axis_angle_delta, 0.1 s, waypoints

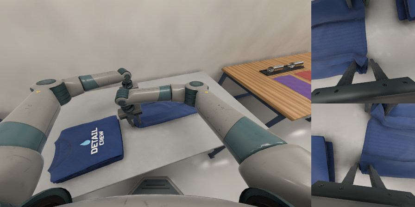R 500 132 820, 3 -10 -99, 27 -96 10, 42. L 699 170 817, 3 -10 -99, -27 96 -10, 55. Base. Head 0 48. Camera 136 2 1434, 67 0 -75, 0 -100 0

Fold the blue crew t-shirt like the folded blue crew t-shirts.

right position: 0.0 0.0 0.0; rotation: 0.77 0.54 -0.34 0.4; gripper: 3.5
left position: 0.0 0.0 0.0; rotation: 0.49 0.87 0.05 0.3; gripper: 4.1
base: 0.0 -0.1 0.0
head: 0.0 -0.2
